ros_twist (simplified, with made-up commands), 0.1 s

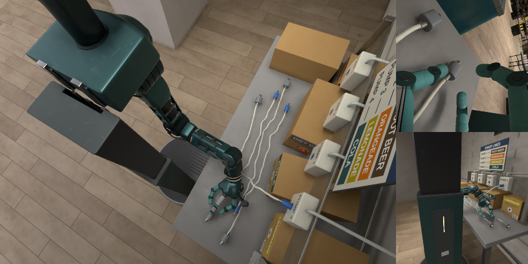R -136 -331 67, -86 14 -48, -10 89 44, 49, tips 0 -33 153, 28 16 152, -29 17 152. Base. Camera -120 -365 1028, 23 26 -94, 50 -86 -11

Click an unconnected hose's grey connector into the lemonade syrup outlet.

twist: {linear: {x: -0.073, y: 0.012, z: -0.081}, angular: {x: 0.00, y: 0.00, z: -0.05}}
gripper: {position: 0.049}
thumb: {thumb_x: 0.000, thumb_y: 0.000, thumb_z: 0.000}
index: {index_x: 0.000, index_y: 0.000, index_z: 0.000}
middle: {middle_x: 0.000, middle_y: 0.000, middle_z: 0.000}
cmd_vel: {linear: {x: 0.000, y: 0.000}, angular: {z: 0.00}}
